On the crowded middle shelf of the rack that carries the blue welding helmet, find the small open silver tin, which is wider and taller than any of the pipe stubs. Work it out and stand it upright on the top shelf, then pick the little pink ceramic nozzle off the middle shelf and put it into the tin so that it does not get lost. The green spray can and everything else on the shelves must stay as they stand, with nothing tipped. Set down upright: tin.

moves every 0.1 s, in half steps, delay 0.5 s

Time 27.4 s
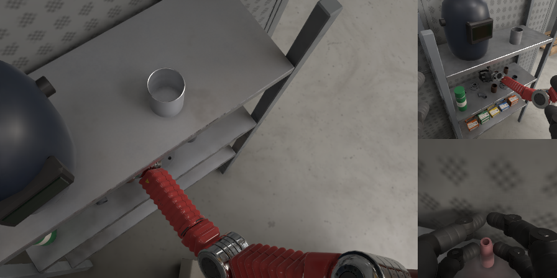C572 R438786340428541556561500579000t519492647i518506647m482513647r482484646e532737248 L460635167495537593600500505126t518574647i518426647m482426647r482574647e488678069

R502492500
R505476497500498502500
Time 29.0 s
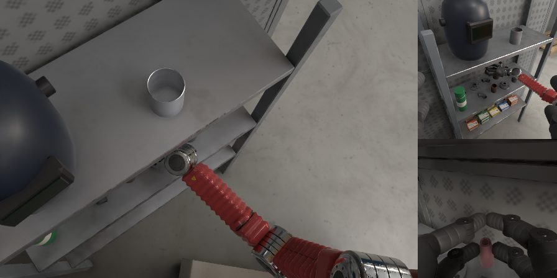C572 R454760328408516535535501594000t519493646i518506646m482512647r482484646e568750252 L460635167495537593600500505126t518574647i518426647m482426647r482574647e488678069

R585452457500482500500
R584450461500482500500
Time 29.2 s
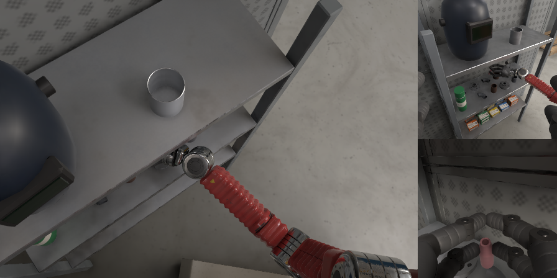C572 R465755321404513526527500596000t519493646i518506646m482512647r482484646e585750251 L460635166495537593600500505126t518574647i518426647m482426647r482574647e488678069

R584446462500482498500
R581440466500482498500
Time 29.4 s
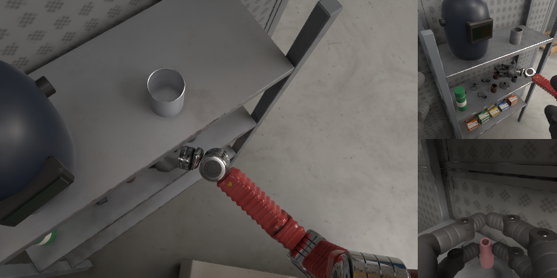C572 R472751317403513522522501598000t519493646i518506646m482512647r482484646e590750250 L460635167495537593600500505126t518574647i518426647m482426647r482574647e488678069

R581436468500482498500
R576430473501482496500e566462508
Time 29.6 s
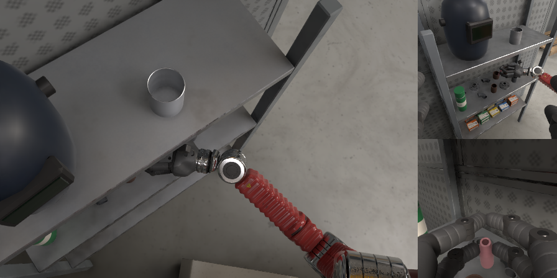C572 R483745310402513514514500599000t519493646i518506646m482512647r482484646e605747248 L460635166495537593600500505126t518574647i518426647m482426647r482574647e488678069

R571424478501482494500
R566416484499484492500e546464525
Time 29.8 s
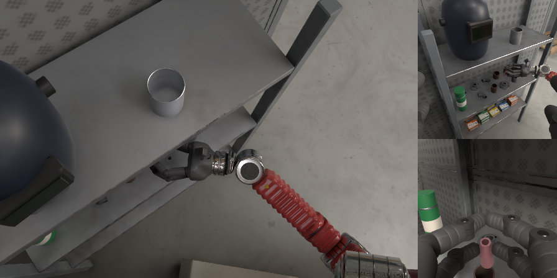C572 R490741307401513509509501600000t519493646i518506646m482512647r482484646e610745248 L460635167495537593600500505126t518574647i518426647m482426647r482574647e488678069

R559410490499484492500e538464535
R547404498502484490500e534458561
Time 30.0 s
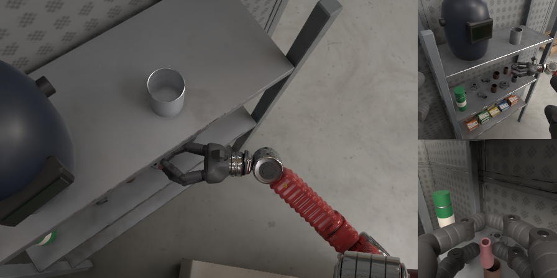C572 R501734302401514501501501600000t519493646i518506646m482512647r482484646e623739249 L460635167495537593600500505126t518574647i518426647m482426647r482574647e488678069

R537402507502486488500
R525396517503488486500
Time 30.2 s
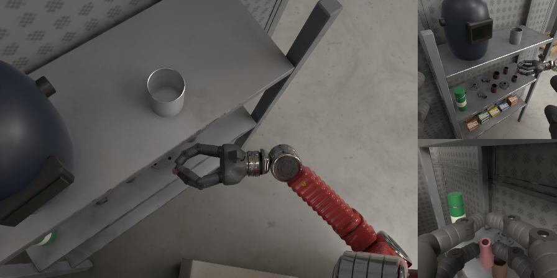C572 R509726298402516495494500600000t519493646i518506646m482512647r482484646e629735250 L460635166495537593600500505126t518574647i518426647m482426647r482574647e488678069

R512392523503490486500
R498396532505494485500
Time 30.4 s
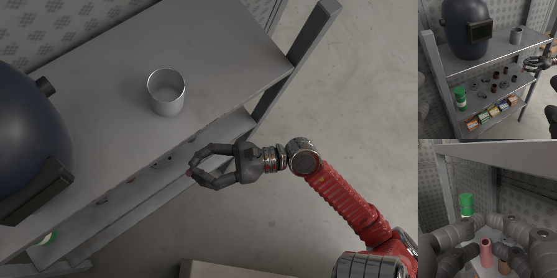C572 R515720297402519490490501599000t519493646i518506646m482512647r482484646e632733252 L460635167495537593600500505126t518574647i518426647m482426647r482574647e488678069

R487400538505496483500
R472408544503498482500
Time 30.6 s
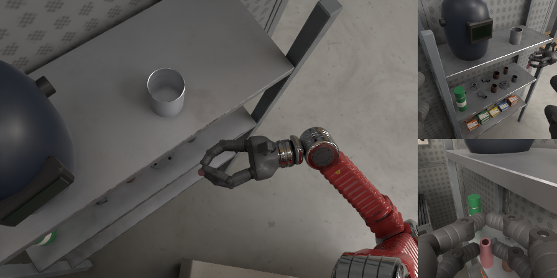C572 R521707296404524483483500599000t519493646i518506646m482512647r482484646e637725263 L460635166495537593600500505126t518574647i518426647m482426647r482574647e488678069

R458412551503500482500
R447424555506502481500t500501499e432414604
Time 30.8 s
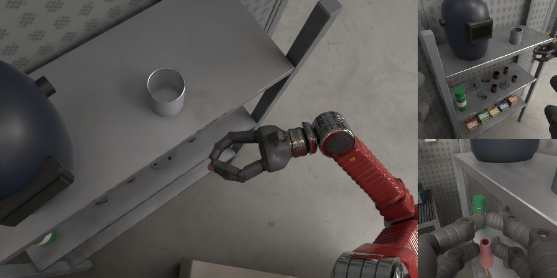C572 R523696298407530480479501598000t519493646i518506646m482512647r482484646e638718275 L460635167495537593600500505126t518574647i518426647m482426647r482574647e488678069

R439434558506504481500e410424593
R432446559505506483500
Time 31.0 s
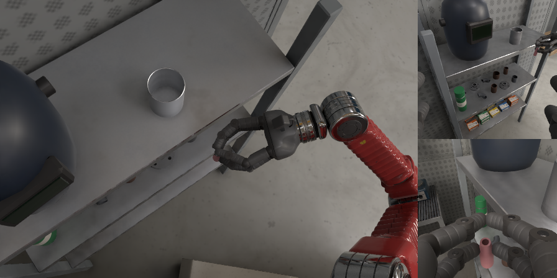C572 R523688301409534478477500597000t519493646i518506646m482512647r482484646e637714282 L460635166495537593600500505126t518574647i518426647m482426647r482574647e488678069

R433456557505506483500
R440472548505506485500t500503500
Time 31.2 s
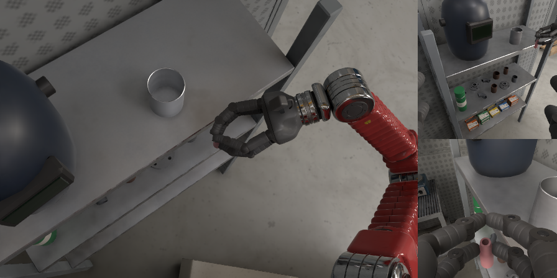C572 R521678305412541478476501597000t519493646i518506646m482512647r482484646e633705295 L460635167495537593600500506126t518574647i518426647m482426647r482574647e488678069

R448480541504506489500
R462492532502504490500
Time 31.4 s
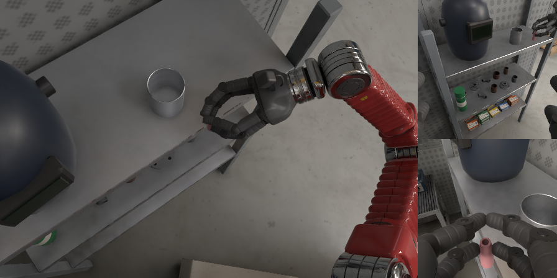C572 R515670311415548479476501597000t519492646i518506646m482512647r482484646e625695307 L460635167495537593600500506126t518574647i518426647m482426647r482574647e488678069

R474498522501504494500t500502499
R488500512
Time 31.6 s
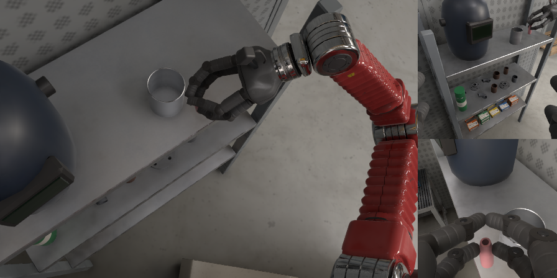C572 R506663319419556482478501598000t519492646i518505646m482512647r482484646e612682318 L460635167495537593600500506126t518574647i518426647m482426647r482574647e488678069

R497498504
hold
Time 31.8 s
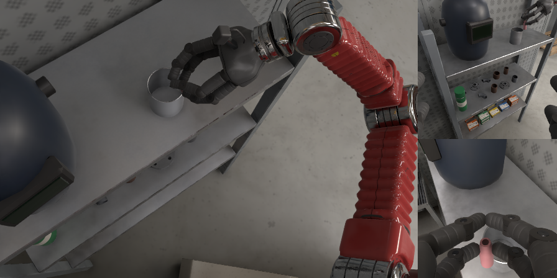C572 R500661325422561484480501598000t519492646i518505646m482512647r482484646e606676321 L460635167495537593600500506126t518574647i518426647m482426647r482574647e488678069

hold
R499514496
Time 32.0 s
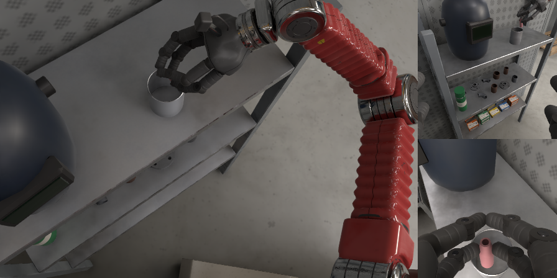C572 R496661328424563485481501598000t519493646i518506646m482512647r482484646e603673323 L460635167495537593600500506126t518574647i518426647m482426647r482574647e488678069

R496530491
R496538491502502500500
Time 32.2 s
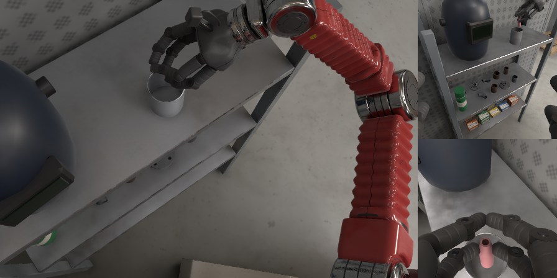C572 R494661329424564486482501598000t519493646i518506646m482512647r482484646e602673323 L460635167495537593600500506126t518574647i518426647m482426647r482574647e488678069

R498542491
R499538496
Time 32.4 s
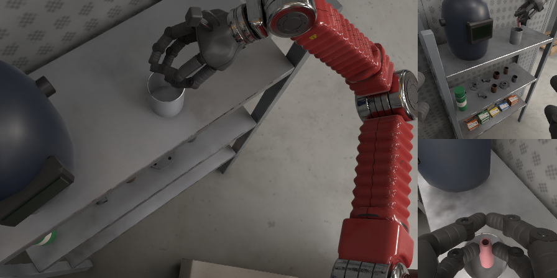C572 R494661329424564486482501598000t519492646i518506646m482512647r482484646e602673323 L460635167495537593600500506126t518574647i518426647m482426647r482574647e488678069

R500530498
R500518500e503514496
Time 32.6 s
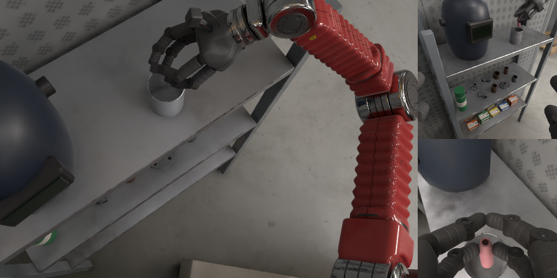C572 R494663328424564486483501598000t519492646i518506646m482512647r482484646e604675322 L460635167495537593600500506126t518574647i518426647m482426647r482574647e488678069

hold
hold
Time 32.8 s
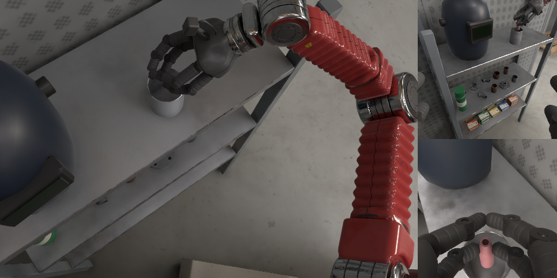C572 R493666327424564487483500599000t519492646i518506646m482512647r482484646e604675322 L460635167495537593600500505126t518574647i518426647m482426647r482574647e488678069

hold
Rt500501499i500498499m500496498r500505499
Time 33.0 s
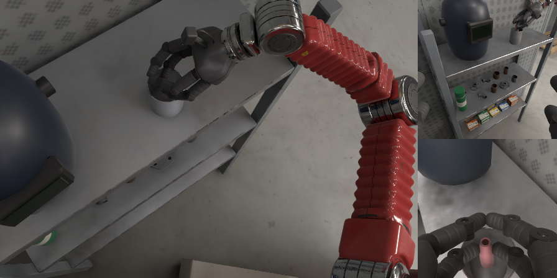C572 R493672327424564487483500599000t519492646i518506646m482512647r482484646e607678321 L460635167495537593600500505126t518574647i518426647m482426647r482574647e488678069

Rt500496500i500504500m500500499r500502499
Rt500491501i500510501m500505500r500499500
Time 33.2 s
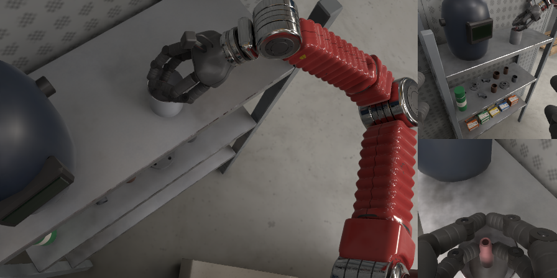C572 R493673327424564487483500599000t519492646i518506646m482512647r482484646e607678321 L460635167495537593600500505126t518574647i518426647m482426647r482574647e488678069

Rt500490501i500512501m500506500r500498500
Rm500506500r500497500
Rm500503500r500498500
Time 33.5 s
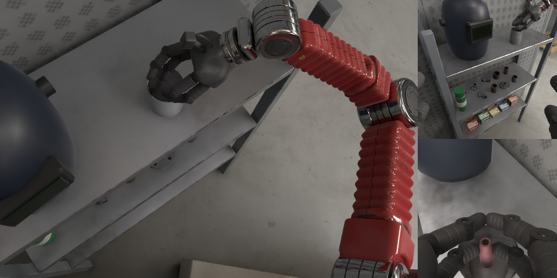C572 R493673327424564487483500599000t519492646i518506646m482512647r482484646e606679321 L460635167495537593600500505126t518574647i518426647m482426647r482574647e488678069

hold
hold
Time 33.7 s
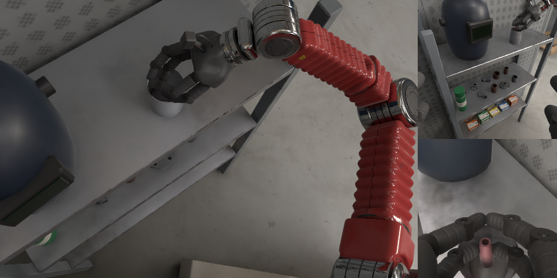C572 R493673327424564487483500599000t519491646i518507646m482513646r482484646e606679321 L460635167495537593600500505126t518574647i518426647m482426647r482574647e488678069

hold
hold
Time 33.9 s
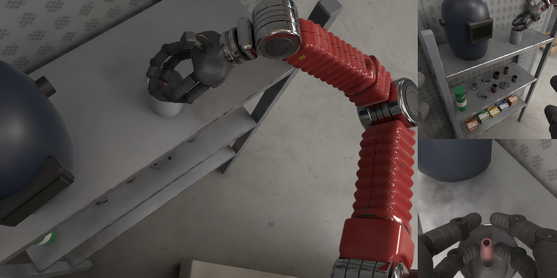C572 R493673327424564487483500599012t519485647i518513647m482515646r482484646e606679321 L460635167495537593600500506126t518574647i518426647m482426647r482574647e488678069

R509466496t500498500i500503500m500502500r500498500
R516436489t500494500i500506500m500506500r500494500
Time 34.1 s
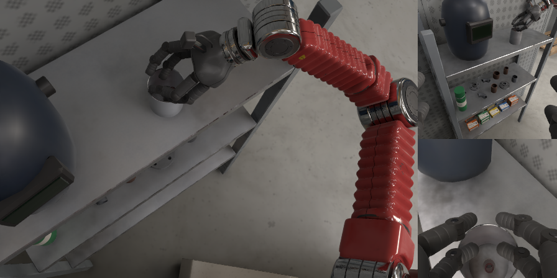C572 R493673327424564487483500599020t519482647i518518647m482518646r482482646e606679321 L460635167495537593600500506126t518574647i518426647m482426647r482574647e488678069

R530420479t500491500i500509500m500509500r500491500
R544424469t500489500i500511500m500511500r500489500
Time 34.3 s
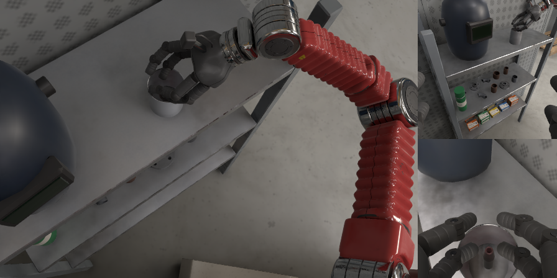C572 R493673327424564487483500599020t519482647i518518647m482518646r482482646e606679321 L460635167495537593600500506126t518574647i518426647m482426647r482574647e488678069

R549436466t500490500i500510500m500510500r500490500
R544454469m500507500
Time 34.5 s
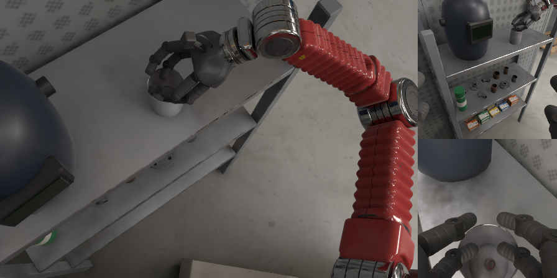C572 R493673327424564487483500599020t519482647i518518647m482518646r482482646e606678321 L460635167495537593600500506126t518574647i518426647m482426647r482574647e488678069

R535468476
R526478482
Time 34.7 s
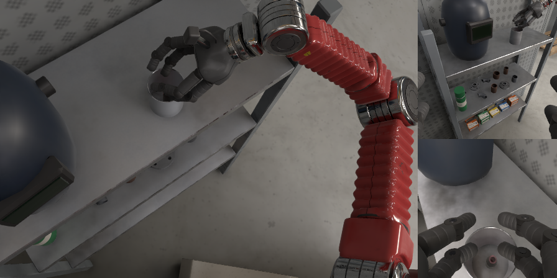C572 R495667326424564487483500599024t519480647i518520647m482520646r482480646e605677322 L460635167495537593600500506126t518574647i518426647m482426647r482574647e488678069

R514488490
R507494497
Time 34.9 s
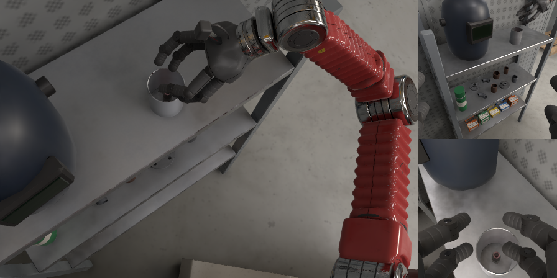C572 R499659323424564487483500599036t519473647i518526647m482526646r482474646e604677322 L460635167495537593600500505126t518574647i518426647m482426647r482574647e488678069

hold
hold
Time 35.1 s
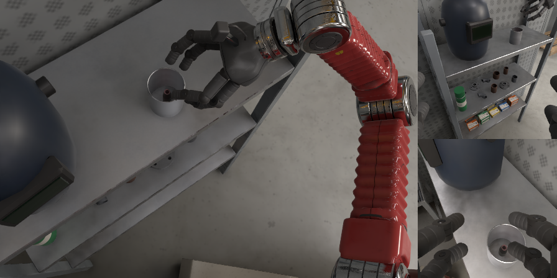C572 R505653319424563488483499599048t519467647i518532647m482532646r482468646e604677322 L460635167495537593600500505126t518574647i518426647m482426647r482574647e488678069

hold
hold
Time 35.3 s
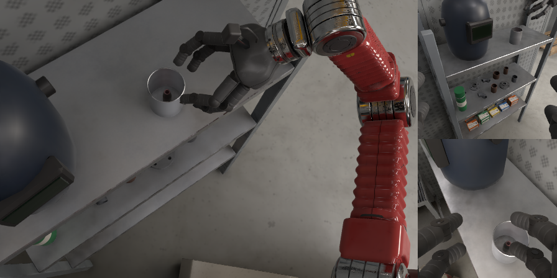C572 R507651317424564488483499599050t519467647i518532647m482533646r482467646e604677322 L460635167495537593600500505126t518574647i518426647m482426647r482574647e488678069

hold
hold
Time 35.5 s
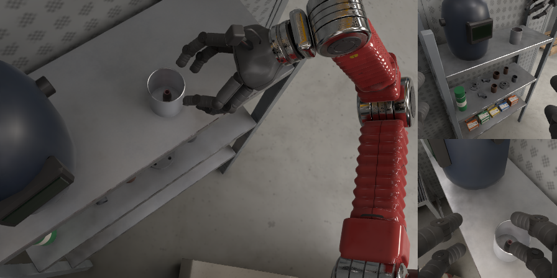C572 R507651317424564487483500599050t519467647i518533647m482533646r482467646e604677322 L460635167495537593600500505126t518574647i518426647m482426647r482574647e488678069

hold
hold
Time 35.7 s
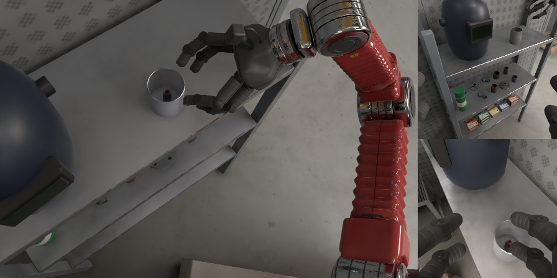C572 R507651317424564487483500599050t519467647i518533647m482533646r482467646e603677322 L460635167495537593600500505126t518574647i518426647m482426647r482574647e488678069

hold
hold
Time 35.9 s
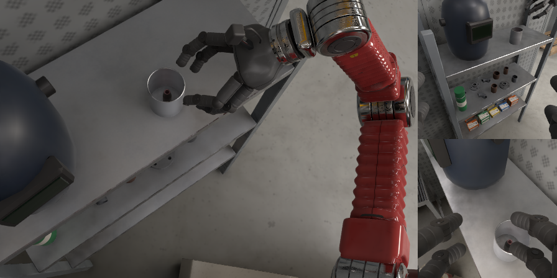C572 R507651317424564487483500599050t519467647i518533647m482533646r482467646e603677322 L460635167495537593600500505126t518574647i518426647m482426647r482574647e488678069

hold
hold
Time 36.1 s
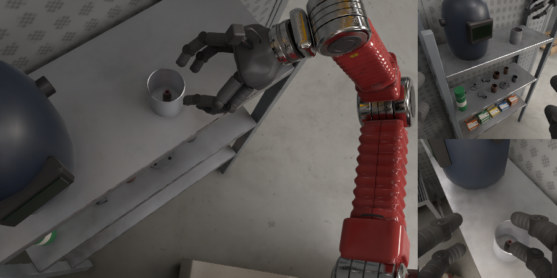C572 R507651317424564487483500599050t519467647i518533647m482533646r482467646e603677322 L460635167495537593600500505126t518574647i518426647m482426647r482574647e488678069

hold
hold
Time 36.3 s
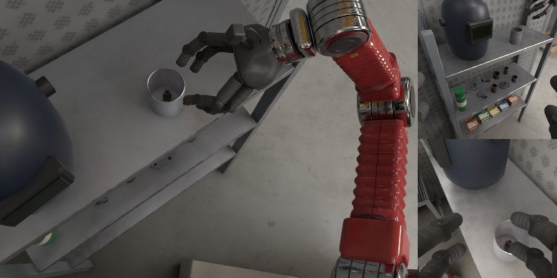C572 R507651317424564487483500599050t519467647i518533647m482533646r482467646e603677322 L460635167495537593600500506126t518574647i518426647m482426647r482574647e488678069

done
